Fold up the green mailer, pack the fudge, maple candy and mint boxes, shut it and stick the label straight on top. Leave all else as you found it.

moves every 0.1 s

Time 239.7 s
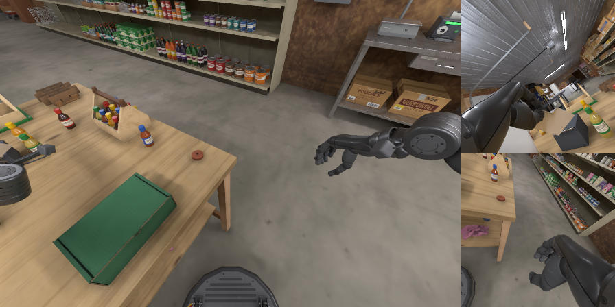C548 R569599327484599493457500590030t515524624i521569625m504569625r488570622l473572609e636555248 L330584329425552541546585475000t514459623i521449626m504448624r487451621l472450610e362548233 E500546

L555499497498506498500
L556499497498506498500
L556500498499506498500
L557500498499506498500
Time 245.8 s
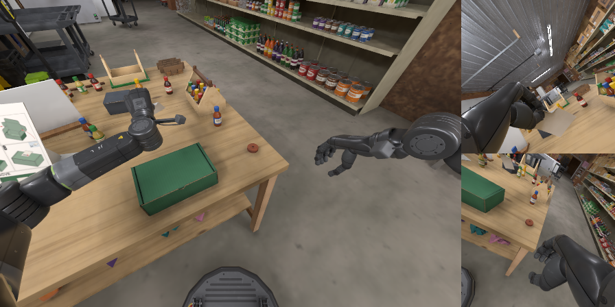C548 R569599327484599493457500590030t515524624i521569625m504569625r488570622l473572609e635555246 L424584390467557575523582447000t515459624i522449626m504448625r487451621l472451610e387581285 E500546

L525499516500506500500e514499515 B497495527
L525499515500506500500e515500514 B497495526
L525499514500505500500e516501513 B497494526
L526499514500505500500e516501513 B497494526
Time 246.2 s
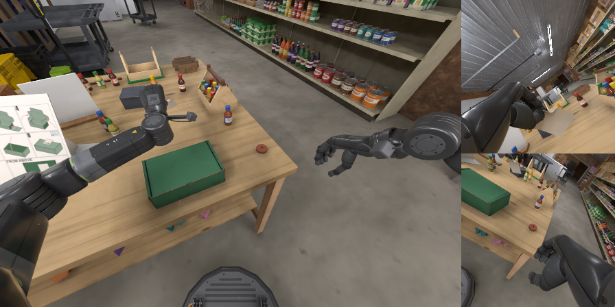C548 R569599327484599493457500590030t515524624i521569625m504569625r488570622l473572609e636555246 L434585397473558577519582446000t515459624i522449626m504448625r487451621l472450610e394581291 E500546

L526499514500506500500e516501513 B497494526
L526499513500506499500e515501512 B498495525
L525499513500506499500e516500511 B498495525
L525499512500505500500e516500511 B498495525
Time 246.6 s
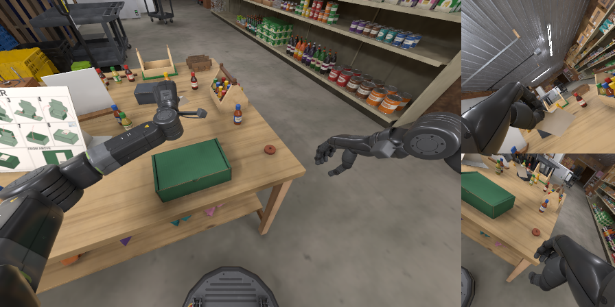C548 R569599327484598493457500590030t515524624i521569625m504569625r488570622l473572609e635555246 L445585402480558579515581444000t515459624i522449626m504448625r487451621l472451610e400582296 E500546

L525499511501505500500e516500510 B497494525
L526499510501505500500 B497494525
L525498509500505500500 B497495524
L525499509500505500500 B498495524
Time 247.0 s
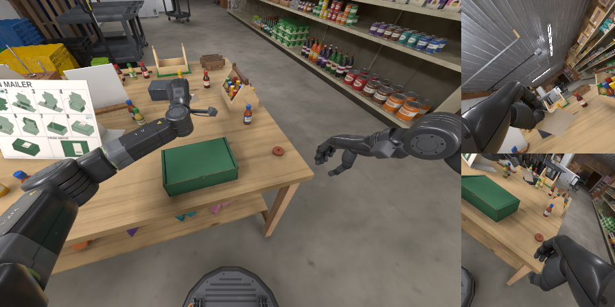C548 R569599327484598493457500590030t515524624i521569625m504569625r488570622l473572609e635555246 L455584407485558580510582443000t515459624i522449626m504448625r487451621l472451610e406581300 E500546

L523499508500506500500 B498495522
L523499508500505500500 B498495522
L523499507500505500500e515497508 B497496522
L524498506501505499500e515496508 B497496522
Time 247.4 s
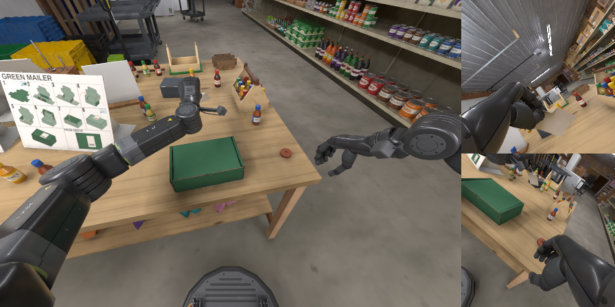C548 R569599327484598493457500590030t515524624i521569625m504569625r488570622l473572609e635555246 L465585410490558581506582443000t515459624i522449626m504448625r487451621l472450610e413581303 E500546

L521498505501505499500 B498495521
L521499505500504500500 B498495521
L522500506500504500500 B498496520
L521499505500504500500 B498496519
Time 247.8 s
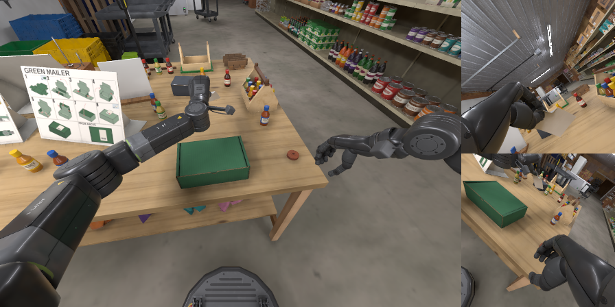C548 R569599327484598493457500590030t515524624i521569625m504569625r488570622l473572609e635555246 L475585413495557582503582443000t515459624i522449626m504448625r487451621l472450610e419580305 E500546

L518498504500504500500 B498496518
L518498503500504500500 B498496517
L518498502500504500500 B498497517
L518498502500504499500 B499497516
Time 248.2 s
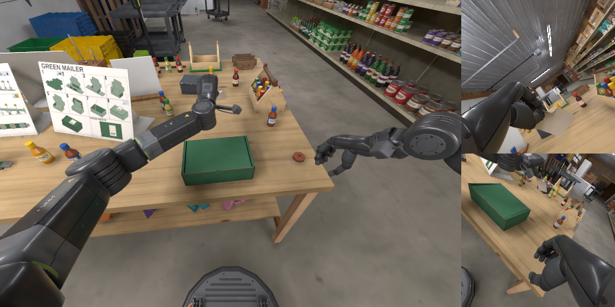C548 R569599327484598493457500590030t515524624i521569625m504569625r488570622l473572609e635555246 L482584415500558582500582442000t515459624i522449626m504448625r487451621l472450610e424580307 E500546

L516498502500503499500 B499497515
L515499503500503500500e512496504 B498497514
L515499502500503500500e511495504 B498497514
L514498500501503500500 B499497513
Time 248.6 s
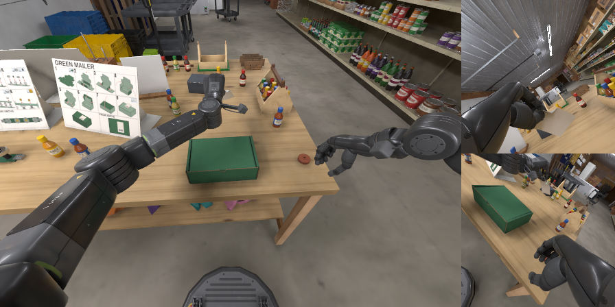C548 R569599327484598493457500590030t515524624i521569625m504569625r488570622l473572609e635555247 L489584416503558582498582442000t515459624i522449626m504448625r487451621l472450610e428579308 E500546

L512499500 B499497512
L511500501500502500500 B499498511
L510499501500502500500 B499498509
L509498500500502500500 B499498508
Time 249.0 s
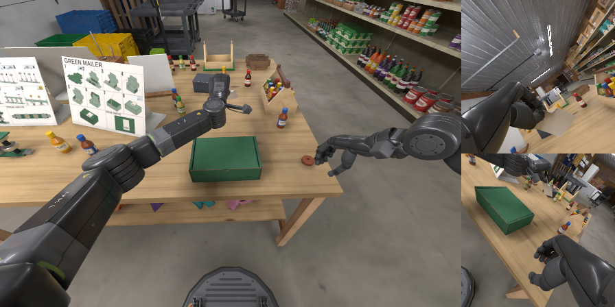C548 R569599327484598493457500590030t515524624i521569625m504569625r488570622l473572609e635555247 L494585417505557582496582443000t515459624i522449626m504448625r487451621l472451610e432579309 E500546

L508498500500502500500 B499498508
L508498499 B499499508
L505499500500501500500 B499499506
L504499500 B499499505
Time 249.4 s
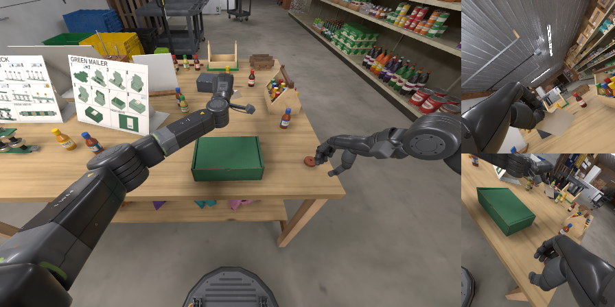C548 R569599327484598493457500590030t515524624i521569625m504569625r488570622l473572609e635555247 L497585417507558581495582443000t515459624i522449626m504448625r487451621l472450610e434579309 E500546

L504499500500501500500 B500499504
B500499503
L502499499 B500499502
hold
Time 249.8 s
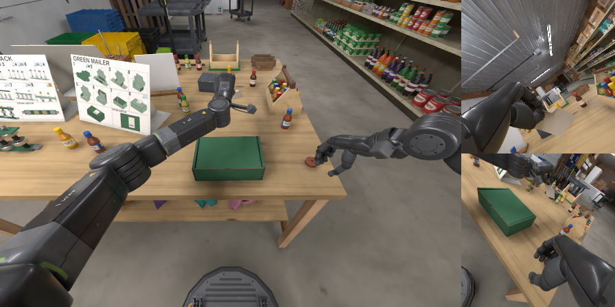C548 R569599327484598493457500590030t515524624i521569625m504569625r488570622l473572609e635555247 L499585417507558581494582443000t515459624i522449626m504448625r487451621l472450610e435579309 E500546

hold
hold
hold
R487497517499501503500 L500500478501497501500
R475496534498501505500 L501501457502494502500
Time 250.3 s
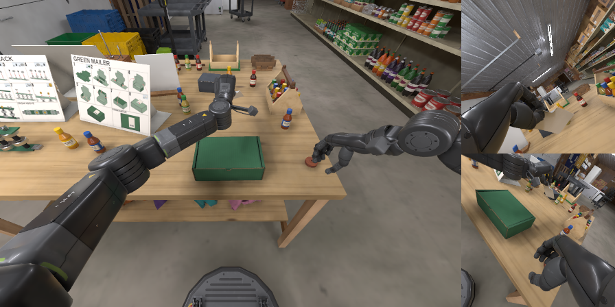C548 R566599331482598492458499591030t515524624i521569625m504569625r488570622l473572609e634556250 L499585412505557582495582443000t515459624i522449626m504448625r487451621l472450610e434580309 E500546

R467495544497501507500 L501503446502493502500e482519490
R467495545497502507500 L500503446502493503500t504492498i499506498m500502499e487516491
R468495544497502507500 L501503445502493503500t504491497e492515491
R468495544497502507500 L501502443503492503500i499507497e496517491
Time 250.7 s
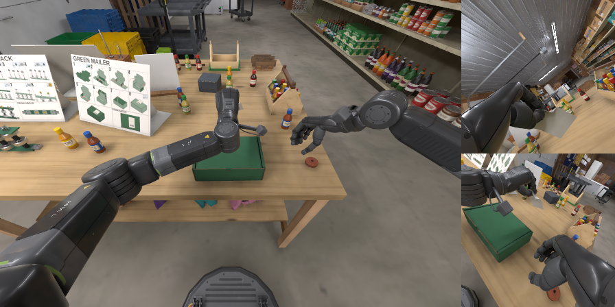C548 R553598349472595487459500591030t515524624i521569625m504569625r488570622l473572609e627563270 L499586391495555584497584445000t516459624i521449626m504448625r487451621l472450610e429587305 E500546

R466497541497502507500 L501502444503492503500e500517492
R463500538497502508500 L501503445502492503500e503516492
R457504531498502508500 L501503445502492503500e507515492
R454508524498503508500 L501502445502492503500e509515492
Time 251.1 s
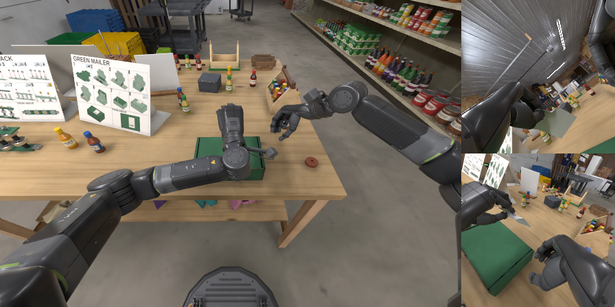C548 R537598363462591484461500592030t515524624i521569625m504569625r488570622l473572609e614567286 L500588370484551584500585448000t516459624i521449626m504448625r487451621l472450610e429593301 E500546

R451511519497503508500 L501503444502492503500e512515493
R453511517498502508500 L501502448502493503500e514513494
R468507510499501505500 L501501466502495502500
R487502503500501502500 L500500486
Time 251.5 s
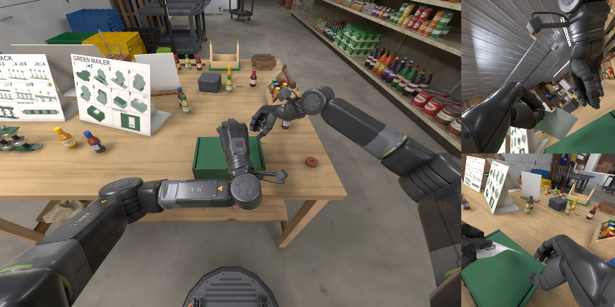C548 R522602369454587481463500593030t515524624i521569625m504569625r488570622l473572609e604572295 L500588353476549584501587450000t516459624i521449626m504448625r487451621l472450610e433598299 E500546

R499499500 L499499497500499500500
Lt503495498i499506498
hold
L499499499
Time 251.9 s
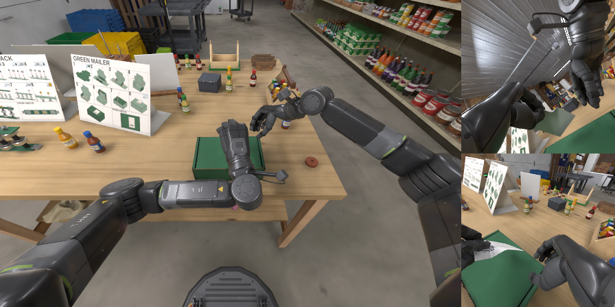C548 R522602369453587482464500593030t515524624i521569625m504569625r488570622l473572609e603572295 L500588353476549584501587450000t515459624i521449626m504449624r487451621l472451610e433598299 E500546

Lm500501500
R498498498 L498498497
hold
hold
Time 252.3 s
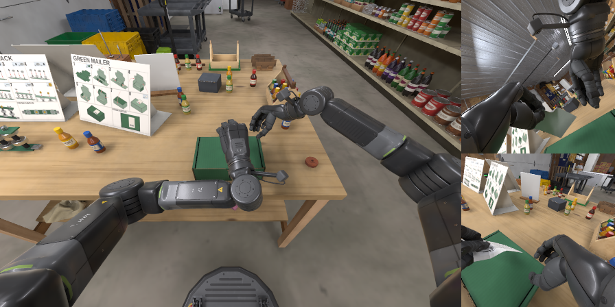C548 R522602369453587482464500593030t515524624i521569625m504569625r488570622l473572609e603572295 L500588353476549584501587450000t515459624i521449626m504449625r487451621l472450610e433598299 E500546

R499498498
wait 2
L499502501499504507500
L499504503498508514500
L498505505498510518500
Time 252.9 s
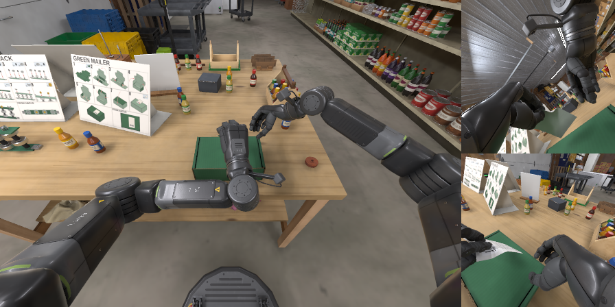C548 R522602369453587482464500593030t515524624i521569625m504569625r488570622l473572609e603572295 L500589353476548584491585449000t515459624i521449626m504449625r487451621l472451610e430597299 E500546

L498505505498509517500
L499504503498506511500e488490504
L500500500499503504500
hold
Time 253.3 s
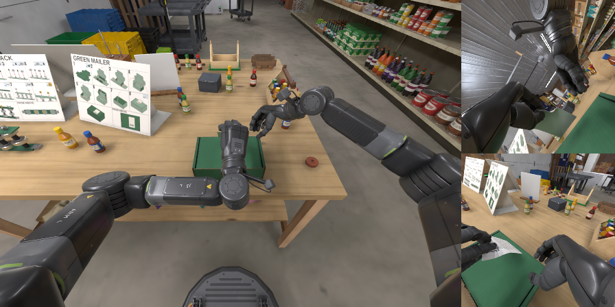C548 R522602368453587482464500593030t515524624i521569625m504569625r488570622l473572609e604572295 L500591355476546585473581448000t515459624i521449626m504449625r487451621l472451610e425593300 E500546

hold
hold
L499505498
L500511497
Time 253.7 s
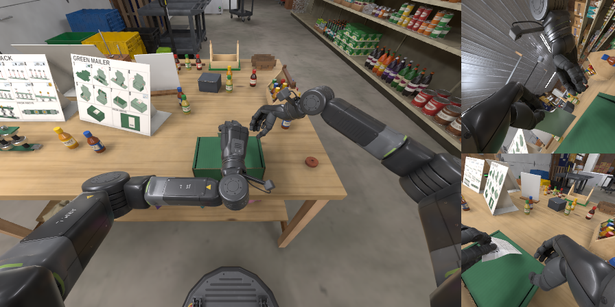C548 R522601369453587482464500593030t515524624i521569625m504569625r488570622l473572609e604572295 L500592355476546585473581448000t515459624i521449626m504449625r487451621l472450610e425594300 E500546

L500515495
L500515494
L499515493
L499514492
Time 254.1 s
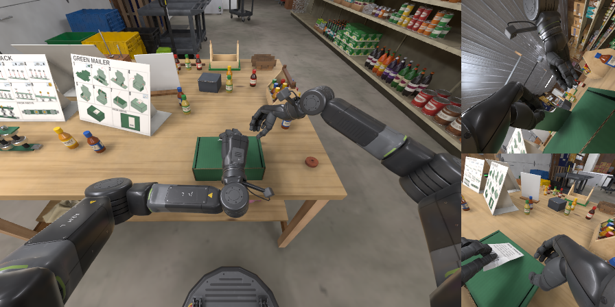C548 R522601369453587482464500593030t515524624i521569625m504569625r488570622l473572609e604572295 L500598353476546585473581448000t515459624i521449626m504449625r487451621l472450610e425597298 E500546

L498513492e500504496
L499513491
L499513490500500501500
L500512489
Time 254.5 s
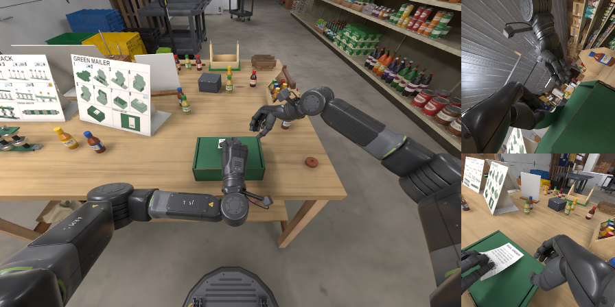C548 R522602369453587482464500593030t515524624i521569625m504569625r488570622l473572609e604572295 L500604349476546585472581449000t515459624i521449626m504449625r487451621l472451610e425600296 E500546

L499510488
R498499499501499499500 L499510488
R492499499504490496500 L499506491
R485499498508481493500
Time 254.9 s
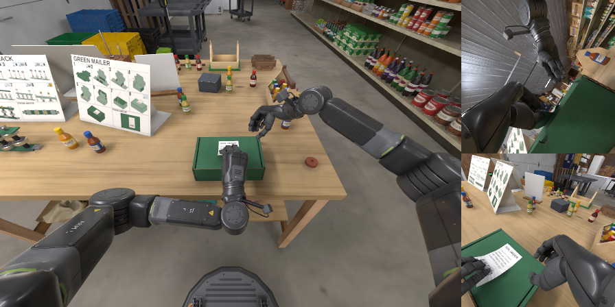C548 R520602369458589481456498590030t515524624i521569625m504569625r488570622l473572609e602572296 L500608346475546585472581448000t515459624i521449626m504449625r487451621l472450610e425602294 E500546

R480499498510476492500
R480499497511475491500
R481499496511475491500
R481499496511475491500
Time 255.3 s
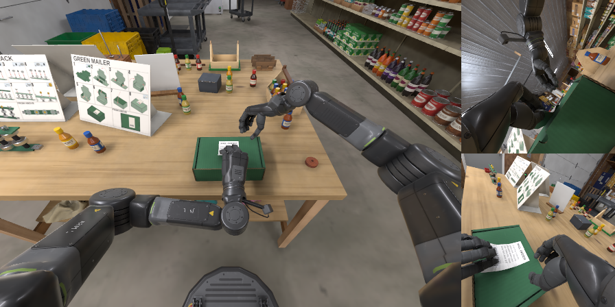C548 R514603368475595483428493569030t515524624i521569625m504569625r488570622l473572609e595571301 L500608346475546585472581448000t516459624i521449626m504449625r487451621l472450610e426602294 E500546

R481500496511475491500
R481500496511474491500e478492513
R480501496511474491500
R479502496511475491500
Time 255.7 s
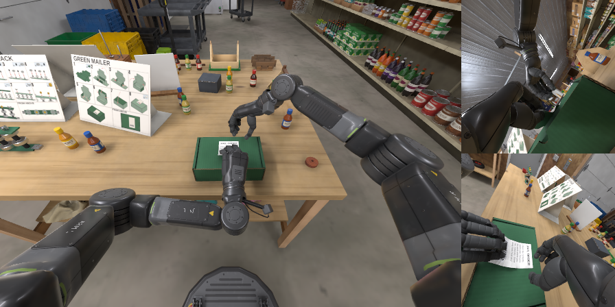C548 R507603367491599492408495539030t515524624i521569625m504569625r488570622l473572609e586569306 L500608346475546585472581448000t516459624i521449626m504449625r487451621l472451610e426602294 E500546

R473508495510478492500
R469514495508482493500
R476515496504490496500
R487513498
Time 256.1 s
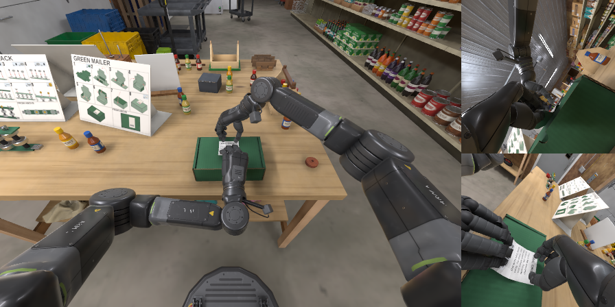C548 R497609366500600500402500519030t515524624i521569625m504569625r488570622l473572609e576569310 L501608346476546585472581448000t516459624i521449626m504449625r487451621l472450610e426602294 E500546

R496511499
R499510498
R500506499
R500502499
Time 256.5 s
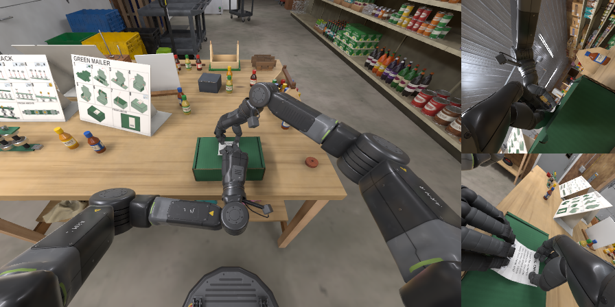C548 R497612366500600500402500519030t515524624i521569625m504569625r488570622l473572609e575571310 L500608346476546585472581448000t516459624i521449626m504449625r487451621l472450610e426602294 E500546

Lt502494499m500501499
hold
Rt500501500
Lt501497499i500503499m500501500
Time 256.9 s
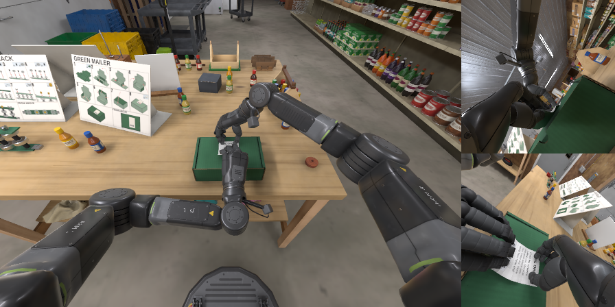C548 R497612366500600500402500519030t515524624i521569625m504569625r488570622l473572609e575571310 L500608346476546585472581448000t515459624i521449626m504448625r487451621l472450610e426602294 E500546

Rm500500501 Lt500500499i500501500
Lt500501500i500499500m500499500r500499500l500499500
Rm499501501 Lt500502500i500498500m500498500r500498500l500498500
Lt500503500i500497500m500497500r500497500l500497500
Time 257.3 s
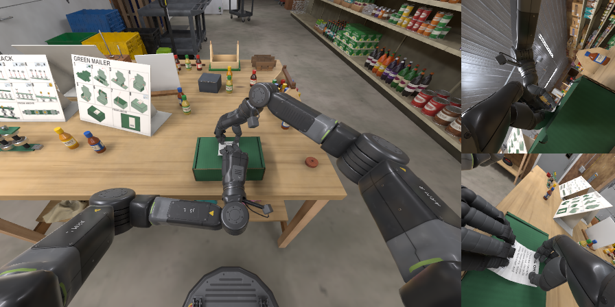C548 R496612366500600500402500519030t515524624i521569625m504568625r488570622l473572609e575571310 L500608346476546585472581448000t515461624i521450626m504447625r487450621l472449610e426602294 E500546

Lt500503500i500492501m500497500r500496500l500496500
Lt500509500i500486500m500492500r500489500l500490500
Rm500502501 Lt500510500m500492500r500491500l500488500
Lt499510500i500493498r500492501
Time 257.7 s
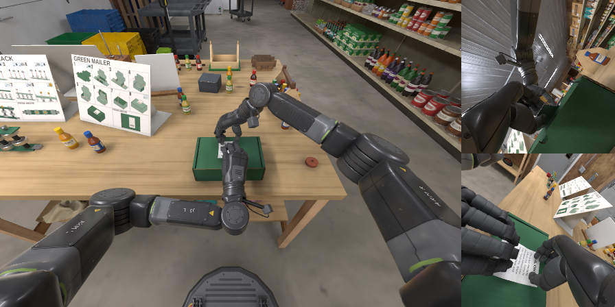C548 R496612366500600500402500519030t515524624i521569625m504569625r488570622l473572609e575571310 L500608346476546585472581448016t517469624i521438626m504439625r487440621l472438610e426602294 E500546

Lt498508500
hold
Lt498503500
Rt500500501m500503501 Lt498501500
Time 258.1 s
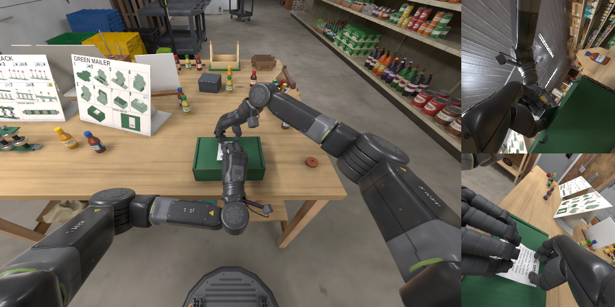C548 R496612366500600500402500519029t515525624i521569625m504569625r488570622l473572609e575571310 L500608346475546585472581448023t515475624i521437625m504438625r487437622l472436610e426602294 E500546

Lt498499500
hold
Lt499498501
Lt499498501
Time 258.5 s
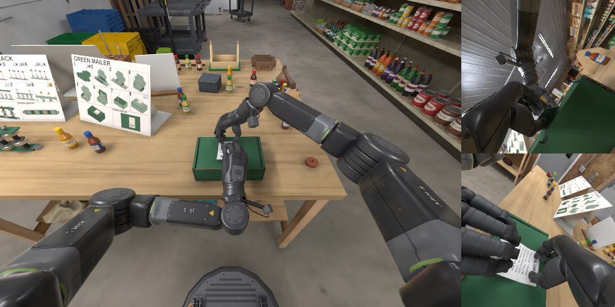C548 R497612366500600500402500519029t516526625i521569625m504570625r488570622l473572609e575571310 L500608346476546585472581448021t515473624i521437625m504438625r487437622l472436610e426602294 E500546

Rt499499500 Lt499498501
Rt499498500 Lt499498500
Rt499498499 L500499493
L500499486t500499500
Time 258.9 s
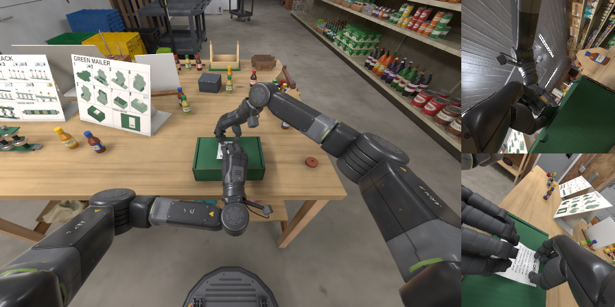C548 R496612366500600500402500519029t515525624i521569625m504569625r488570622l473572609e575571310 L500608344476546585472581448019t514471625i521437625m504438625r487437622l472436610e426603294 E500546

L500499480
L499500476500500499500t501498500e501517486
Rm501502501 L499505468498500496500e500528473
Rt500501500 L497511463496500492500e499535462
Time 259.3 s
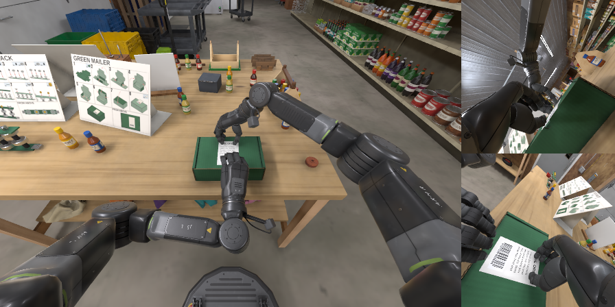C548 R496611366499600500402500519031t515524624i521569625m504569625r488570622l473572609e575571310 L500609334477549584475581447017t515469625i521437625m504438625r487437622l472436610e426609288 E500546

L496514472494500487500e496530462
L495518484492500484500e493521470
Rm500502501 L494518493491501483500e490511480
L494518496490501483500e488507485
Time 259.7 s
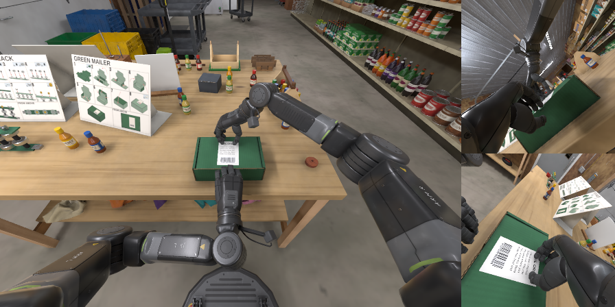C548 R497612366499600500402499519030t515525624i521569625m505569625r488570622l473572609e575571310 L499617327490561579492578438017t515469625i521437625m504438625r487437622l472436610e424618276 E500546

Rm499502501 L494518499491501483500e488505487
L495518501492500485500e489503489
L496514507495500490500
R500501498 L498510511497500495500
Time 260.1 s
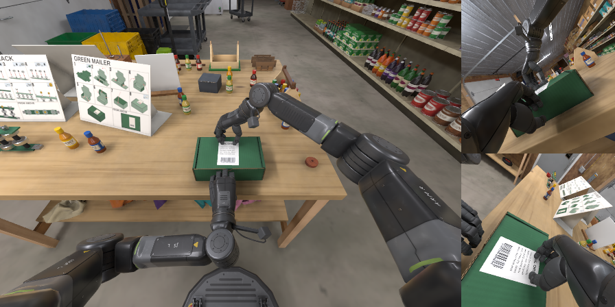C548 R497612366500600500402500519030t515525624i521569625m504569625r488570622l473572609e575571310 L498624329502569572505572431017t515469625i521437625m504438625r487437622l472436610e420619272 E500546

R500502493 L499505509
R501502487 L500501504
R501502483 Lm500498501
R501502482m500502501e513500496
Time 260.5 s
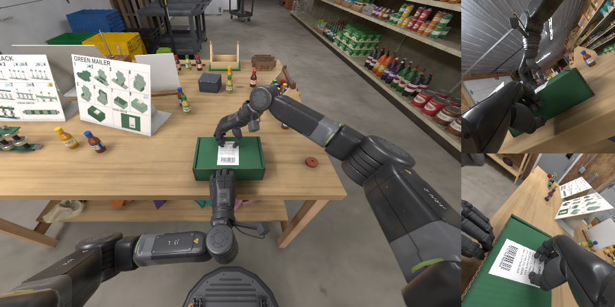C548 R497612362500600501402499519030t515525624i521569625m504570625r488570622l473572609e578572309 L498624331502569572505572431016t515469625i521437625m504439624r487437622l472436610e419619272 E500546

R500502483 Lm500497502
R500502483
R500502483m501501501
R501502482 Lm499497501
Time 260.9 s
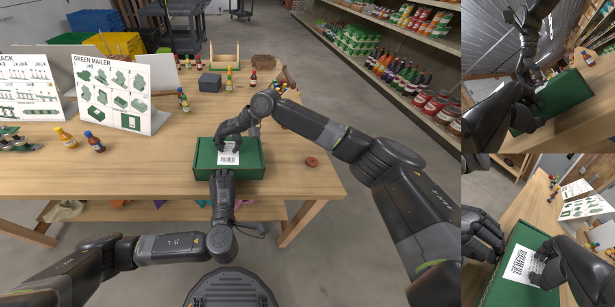C548 R496612356500600501402499519030t515525624i521569625m504570625r488570622l473572609e582572308 L498624331502569572505572431016t515469625i521437625m504439625r487437622l472436610e419619272 E500546

R501502483m501500501 Lm499496501
R500502482
R500502483
R500502483
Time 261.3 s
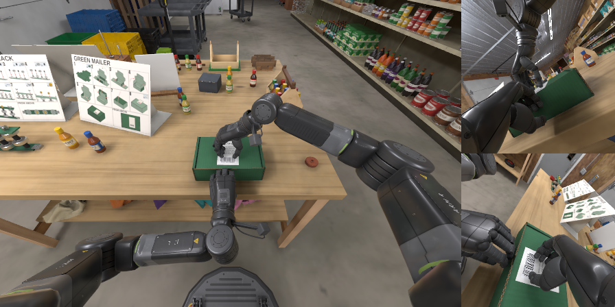C548 R496612349500600501402499519030t515525624i521569625m504569625r488570622l473572609e585573306 L498624331502569572505572431016t515469625i521437625m504439625r487437622l472436610e419619272 E500546

R500502483 Lm500496501
R501501484
R501501489m500501501 Lm500495501
Lm500495502
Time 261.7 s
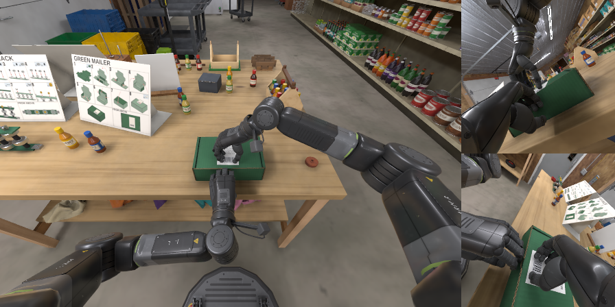C548 R497612344500600501402500519030t515525624i521569625m504569626r488570622l473572609e588574305 L498624331502569572505572431016t515469625i521437625m504438625r487437622l472436610e419619272 E500546

hold
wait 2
Lm500496501
R501497499t500494500i500506500m499508500r500506500l500506500 L500496497t500505499i500495500m500490500r500495500l500494500
R504488499499502500500t500488500i500511500m499514500r500511500l500508500 L500491490t500511500i500489501m500485500r500490500l501490500
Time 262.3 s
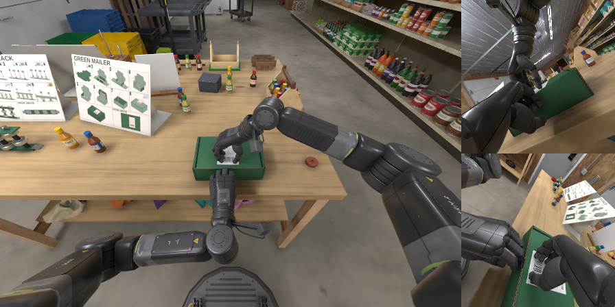C548 R497612344500600500402500519032t515524624i521571625m504571626r488571622l473573609e588573305 L498624330502569572505572431019t515470625i521436625m504436626r487436622l472434610e419619272 E500546

R512480500499506501500t500484500i500516500m500521499r500516500l500515500 L497482487500503500500t500515500i500485500m501481499r501490500l499485500
R525475500497512501500t500482500i500517500m500517499r500517500l500513499 L491474490500507500500t500517500i500483500m500481499r501487500l501486500e481490505
R537476501496516502500t500482500i500517500m501515499r500518499l500513497 L482467500500512500500t500518500i500483500m500485500r500486500l500485499e463477510
R543476502495520502500t500486500i500513500m500510500r500513499l500509497 L473461509500516500500t500518500i500483500m500487500r500483501l501486497e447464511
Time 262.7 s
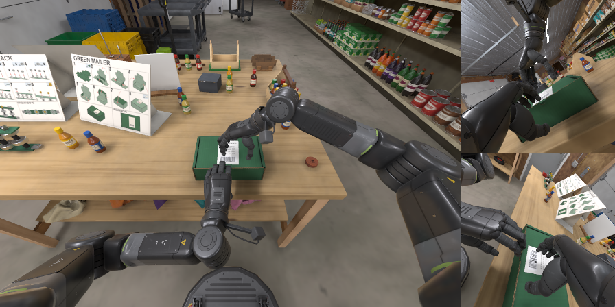C548 R505604344498600497405499532075t515503624i521592626m504594625r488592622l473590608e596570302 L495615327508570571499572430061t515490625i521416626m504412625r488420622l473415610e412615273 E500546

R546478502494521502500e536486478 L466460517500517500500t500516500i500486500m500489500r500481500l500487496e437453506
R547480501494521502500r500503500l500503499 L461464521501515500500i500491500r500486499l500492497e436447498
R549484499495521502500l500502499 L458470524501511500500e441447490
R551490496496520502500 L455475526500508500500l499497499e448448483
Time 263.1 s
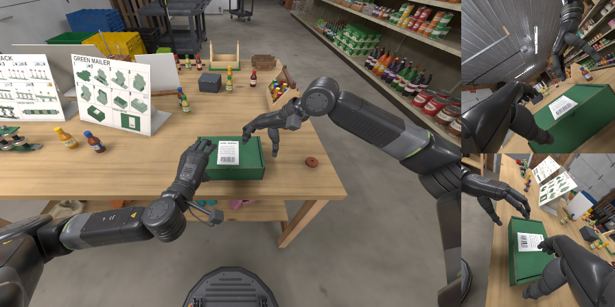C548 R524596345493599491419499559090t515494624i521599626m504599625r488600621l472597606e610565292 L481601335522569569485572432090t515505625i521401626m504401625r488401622l473403606e388596273 E500546

R552495495497519502500 L454479527500506500500e455451478
R552500493498518502500 L452482528500505500500e462454474
R552504492499518501500 L451485527500505499500e468459471
R551506492499517501500 L450488524500505499500
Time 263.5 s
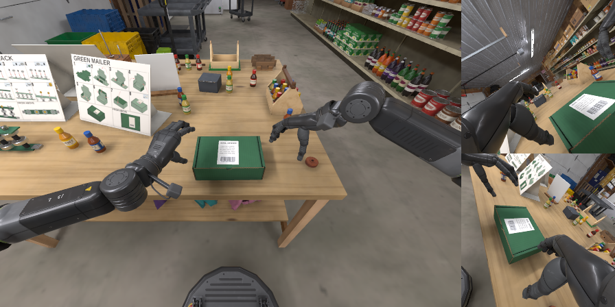C548 R544596343488599491437499577090t515494624i521599626m504599625r488600621l472598605e623563277 L462594346528570566480572433090t515506625i521401626m504401625r488401622l472400605e372577264 E500546

R551506492499517501500 L448490523500505500500
R551506492499517501500 L447492522500505500500
R540504494499514500500 L458494517
R522502496 L477497509
